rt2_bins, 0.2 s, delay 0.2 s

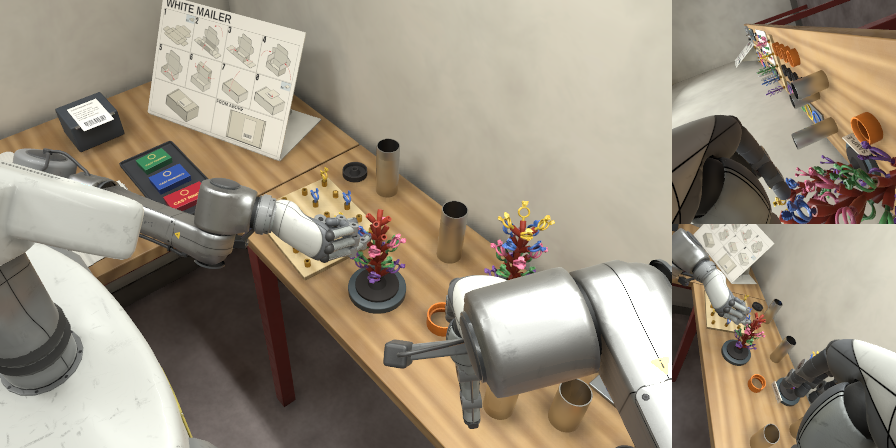R 388 -196 389, 0 0 -100, 71 70 0, 104, tips 9 -10 133, 25 112 135, 7 113 135, -11 113 131. L 554 167 189, 95 -13 -30, 14 99 1, 13, tips 15 -30 135, 16 -72 135, 7 -46 76, -10 -43 71. Base. Camera 69 -405 960, 43 56 -71, 77 -64 -3

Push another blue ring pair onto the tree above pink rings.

0 128 128 128 128 128 128 0 128 128 128 128 128 128 128 128 128 128 128 128 131 144 134 139 154 135 223 128 128 128 128 128 128 128 128 130 128 128 128 128 128 128
